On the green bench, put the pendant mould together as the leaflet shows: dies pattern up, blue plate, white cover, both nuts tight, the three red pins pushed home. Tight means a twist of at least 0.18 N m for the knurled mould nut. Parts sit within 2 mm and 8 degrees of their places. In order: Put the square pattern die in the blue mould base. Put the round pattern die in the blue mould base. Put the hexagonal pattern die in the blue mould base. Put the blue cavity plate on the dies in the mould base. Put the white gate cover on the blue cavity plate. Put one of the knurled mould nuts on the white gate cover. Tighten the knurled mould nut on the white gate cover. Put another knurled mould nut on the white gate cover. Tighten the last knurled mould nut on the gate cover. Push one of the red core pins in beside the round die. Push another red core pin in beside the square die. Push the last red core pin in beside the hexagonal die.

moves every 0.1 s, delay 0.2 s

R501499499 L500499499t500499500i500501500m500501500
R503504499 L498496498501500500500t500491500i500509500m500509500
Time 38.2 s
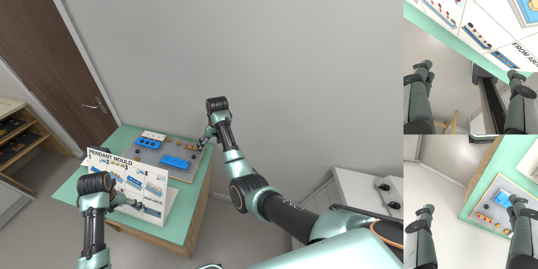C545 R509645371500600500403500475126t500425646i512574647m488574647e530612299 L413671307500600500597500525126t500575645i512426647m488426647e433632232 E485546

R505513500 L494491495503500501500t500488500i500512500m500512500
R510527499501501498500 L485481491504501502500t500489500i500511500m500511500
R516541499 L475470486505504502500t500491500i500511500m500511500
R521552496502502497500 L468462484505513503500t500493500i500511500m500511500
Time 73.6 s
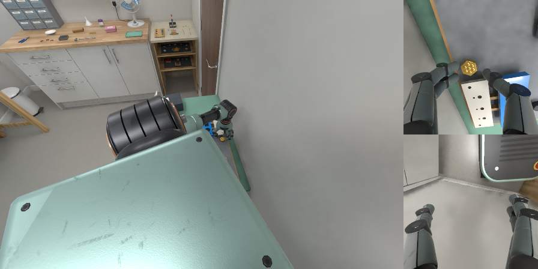C554 R552764185504600498460504591126t500425646i512574647m488574647e524631177 L526694386500600500401500512041t500529645i512472647m488472646e467614336 E565554

L500508499500501501500
L500505500
L500502500
hold
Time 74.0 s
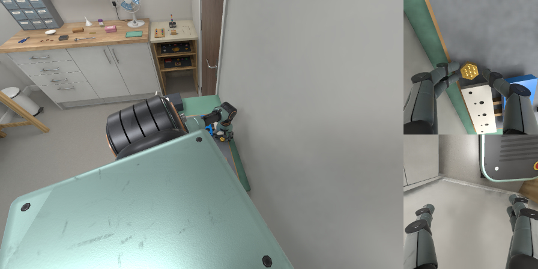C554 R552764185504600498460504591126t500425646i512574647m488574647e524631177 L526697386500600500401500514041t500529645i512472647m488472646e470615335 E565554

hold
L499499499
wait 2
Lt500492500i500505500m500508500
Lt500490500m500510500
Lt500495500i500505500
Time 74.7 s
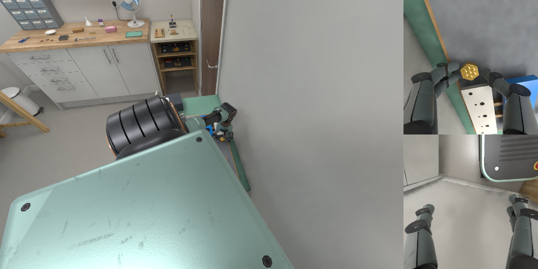C554 R552764185504600498460504591126t500425646i512574647m488574647e524631177 L526698386500600500401500514041t500529645i512472647m488472646e471615335 E565554

Lt500495500i500505500
Lt500500499i500505500m500499500
Lt500495498i500503499m500503499
Lt500487495i500508497m500510497
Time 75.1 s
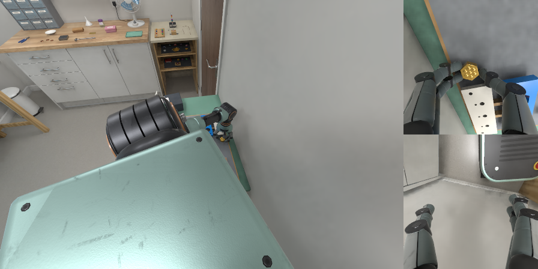C554 R552764185504600498460504591126t500425646i512574647m488574647e524631177 L526698386500600500401500514028t500523646i512477647m488479647e471615335 E565554

Lt500484494i500510496m500513496
Lt500485495i500510497m500513496
Li500510497
hold
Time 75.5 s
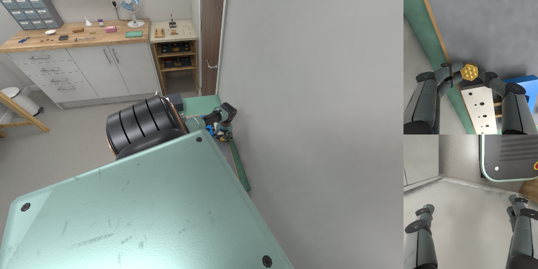C554 R552764185504600498460504591126t500425646i512574647m488574647e524631177 L526698386500600500401500514024t500520645i512479646m488480646e471615335 E565554

hold
Lt500487495i500509497
hold
L500494499
L500487499
L497474497
L493459492
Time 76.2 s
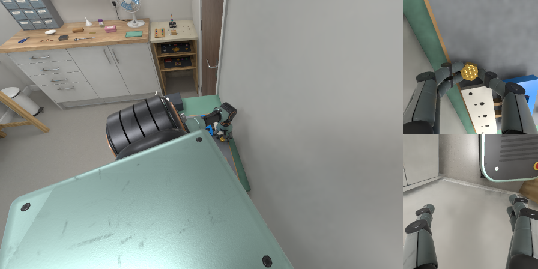C554 R552764185504600498460504591126t500425646i512574647m488574647e524631177 L526698386500600500401500514024t500520645i512480646m488480646e471615335 E565554

L485458481
L475472467t500484494i500512496m500515495
L468488456t500482493i500513496m500517494
L465495453
